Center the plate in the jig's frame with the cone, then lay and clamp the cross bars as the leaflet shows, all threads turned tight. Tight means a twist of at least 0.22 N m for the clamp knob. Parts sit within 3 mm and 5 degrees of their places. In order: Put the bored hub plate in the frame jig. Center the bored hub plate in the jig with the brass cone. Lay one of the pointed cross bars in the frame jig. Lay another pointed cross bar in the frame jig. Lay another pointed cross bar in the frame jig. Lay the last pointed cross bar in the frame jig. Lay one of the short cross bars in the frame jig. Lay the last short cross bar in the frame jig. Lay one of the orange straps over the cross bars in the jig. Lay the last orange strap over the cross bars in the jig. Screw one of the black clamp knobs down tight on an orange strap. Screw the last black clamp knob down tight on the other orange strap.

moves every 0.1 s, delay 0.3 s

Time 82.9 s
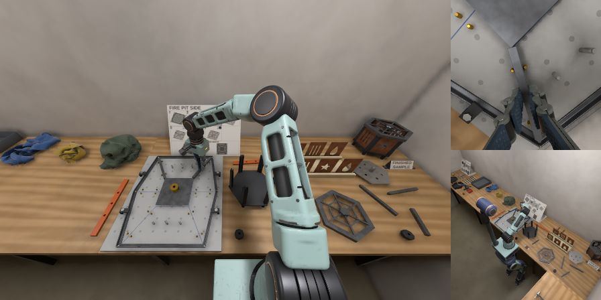C543 R469656383500600500412499548012e532546336

R500501500
hold
hold
R500502500500500500514
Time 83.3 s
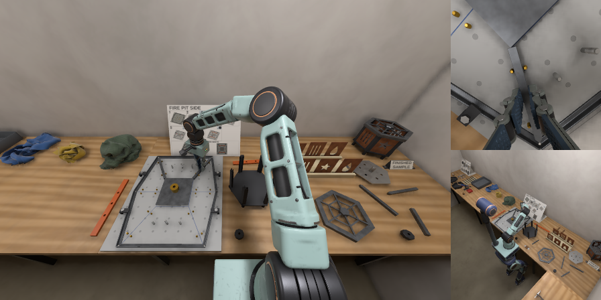C543 R469657384500600500412499548012e531547336

hold
hold
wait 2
R500500500
hold
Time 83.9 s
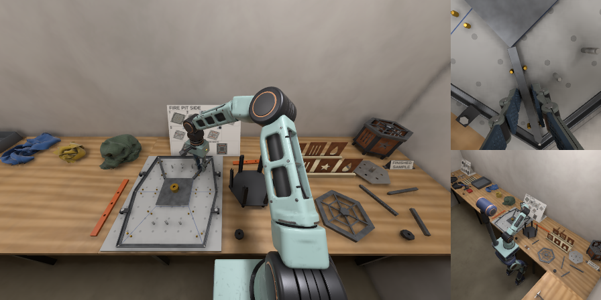C543 R468658383499600500412499548026e531547336

hold
R500480500
R500459500
R500445499e507477485
R501440499e508477484
R506438498e508475481
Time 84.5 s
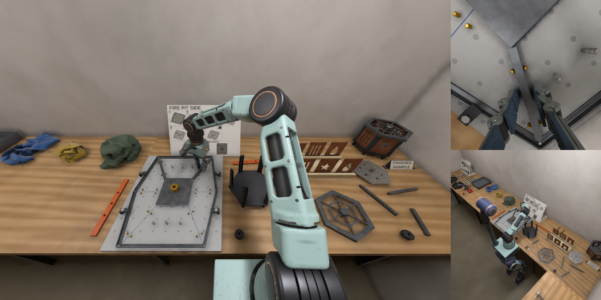C543 R469657383500600500412500548027e532545335

R512442495500501500500e510474479
R528453489501503499500e519471473
R545468484501505499500e528469466
R555484481502506498500e530470462
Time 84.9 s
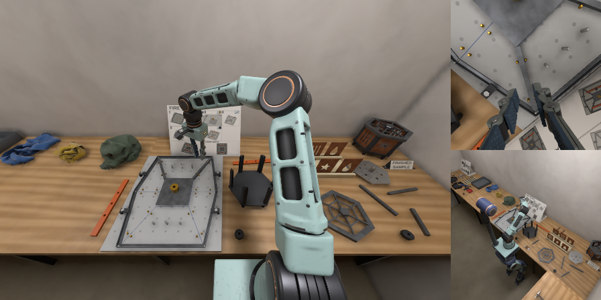C543 R469630383499600501412499548027e535535328

R559494479502507498500e528472459
R560498478501507498500e523475458
R559498479501506498500e517478457
R560498479502506498500e512479455
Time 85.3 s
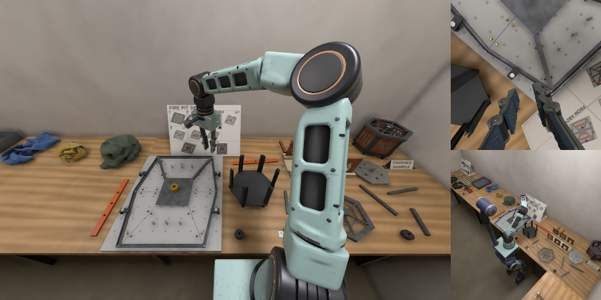C543 R483615378500600503415498552027e545521314

R560498478502507497500e505481454
R560498478501507497500
R560498478501507497500
R559498479501506498500
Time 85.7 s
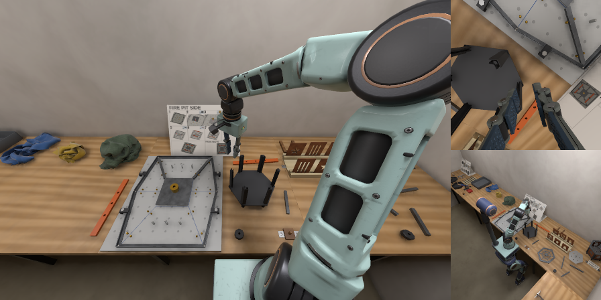C543 R512614368503600507421498561027e553511294

R559498478501506498500
R560498478501507497500
R560497478502507497500
R559497479502506497500
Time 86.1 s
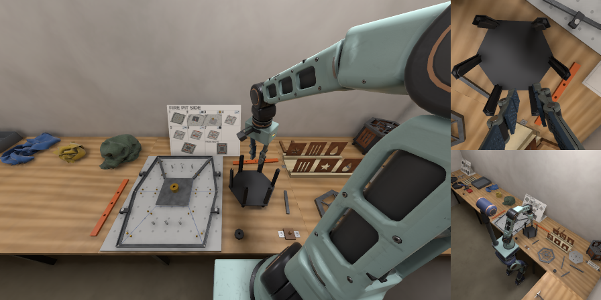C543 R538613359507599510427498568027e549504275

R560497478501506497500
R560499481501507497500
R560502484501507497500
R562506489501507496500
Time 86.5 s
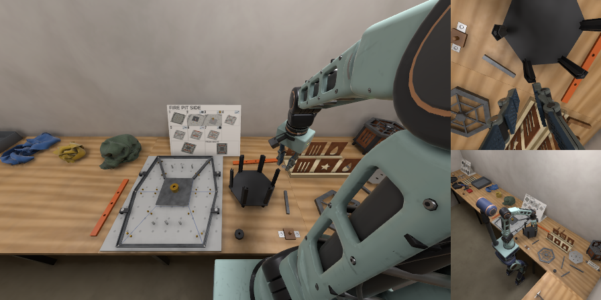C543 R564612350511599512434498575027e537501266

R562510494501507496500e542504503
R562513500502506496500e551508503
R561515503502506497500
R561517504502507497500
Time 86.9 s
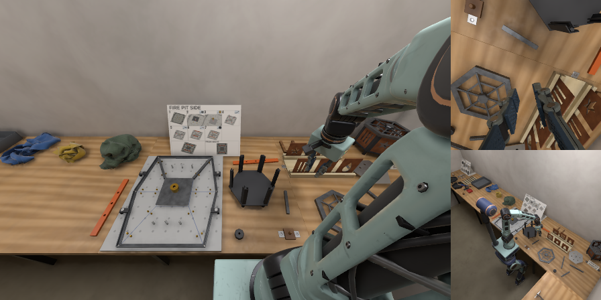C543 R590613343516598513442499582027e543502266

R560517505501507496500
R561517505501506496500
R561517506502506496500
R562517505502507496500e539523510
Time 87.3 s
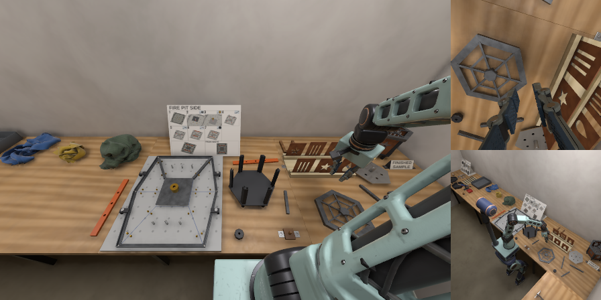C543 R616619343520597513450499587027e564506268

R560517506502507496500e538525510
R561517505502506496500
R562517506502506496500
R560517506501507496500
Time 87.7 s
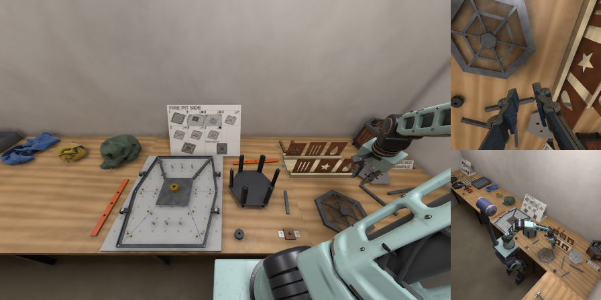C543 R643626345526596512459499591027e582515273

R561517506501507496500
R562517506501506496500e530539514
R560517506501506496500e529543514
R562518506501507495500e526548518
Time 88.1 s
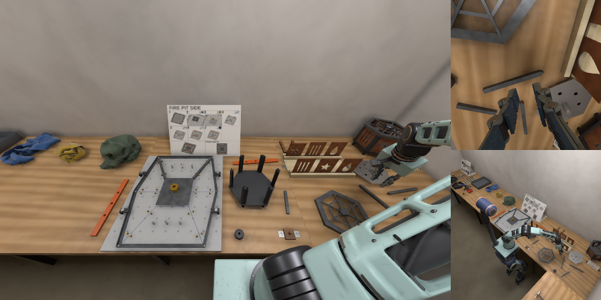C543 R669634346531595511468499595027e597528278

R559519506501507495500
R548520506501505496500
R536520505501504497500
R520514504
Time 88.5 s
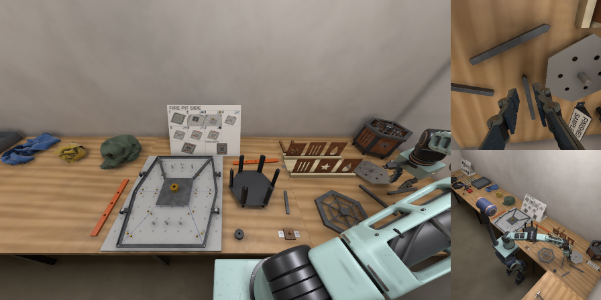C543 R695641348536593508477500597027e610547285

hold
R500499502
hold
hold
